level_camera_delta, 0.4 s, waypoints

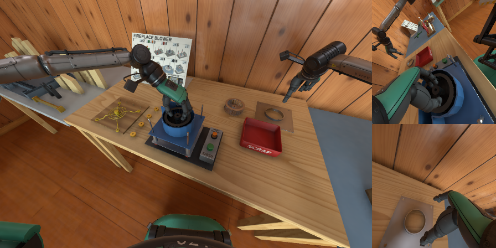R 470 344 476, 1 100 -1, 69 0 73, 96, tips 15 -12 123, 23 102 125, 6 107 125, -10 40 66, -21 39 60. L -38 337 342, 0 100 2, -97 -1 23, 33, tips 15 -23 124, 24 -71 126, 6 -71 126, -10 -41 66, -21 -39 59. Base. Head 4 41. Camera 481, -1 75 66, 100 1 0

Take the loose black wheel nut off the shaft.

R500501500500500500499i501503499m500500500r500500500l500500500 L501502500499610502499t500500500m500500500r500500499l500500500 B500500500
